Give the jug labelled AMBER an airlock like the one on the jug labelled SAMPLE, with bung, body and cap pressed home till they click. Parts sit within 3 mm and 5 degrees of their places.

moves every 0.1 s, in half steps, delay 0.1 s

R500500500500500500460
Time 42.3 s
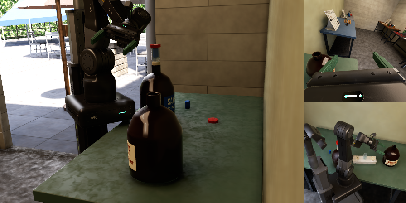C515 R465525506460534415410471531110e440439593

R500502500500500500460
R502504501500500500460
R508512507504496500500
R515524514508494498500
R524540523514490496465
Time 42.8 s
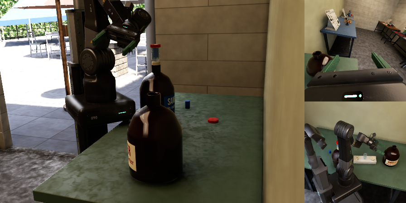C515 R466527507461536415409470529081e441439592

R533558531519486495500
R541572540524482495500
R549580547527480493500
R550584553529480494500
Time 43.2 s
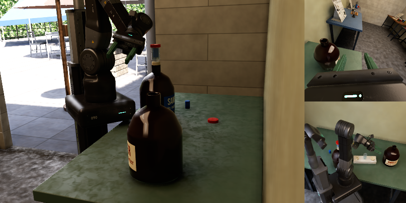C515 R474540514472549417406470515056e445439590

R551584555529478494500
R550584557530478492500
R548582561532478493500
R549582563532478493500
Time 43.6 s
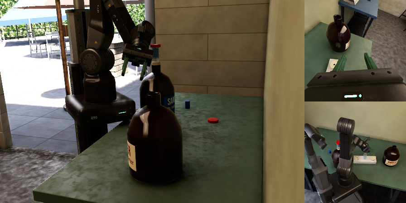C515 R485558526487566426404474494056e454440588

R549582566530478492500
R548580568530478492500
R547578570532478493500
R546576571532478493500
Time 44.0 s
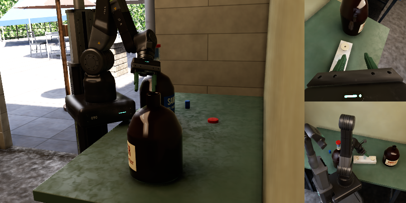C515 R494573538499579439405481476056e464442586

R545574573530480492500
R544568572527480493500
R541560568526482495500
R534548557522486494500
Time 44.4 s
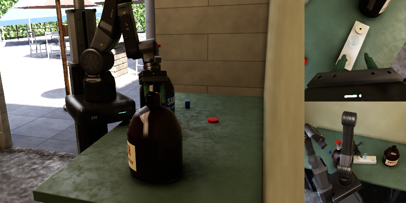C515 R505590555512590459410493458056e482449580

R524534542516490496500
R514520527511492497500
R508510514
R504504505504498498500
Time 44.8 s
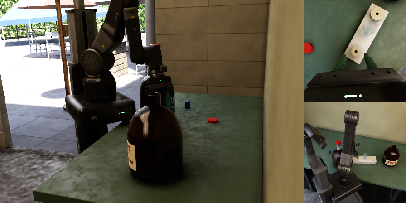C515 R510597563516594469413499451056e488452576

hold
hold
hold
hold
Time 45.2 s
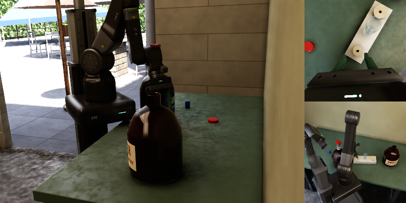C515 R510597564517594470413500451056e487452575

R498502499
R499508495
R498520487
R497530482
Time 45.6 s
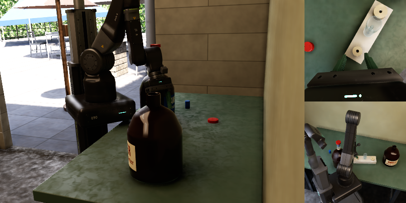C515 R510599562517594470413500451056e490454572

R499538481
R501538482
R502526489
R500512496
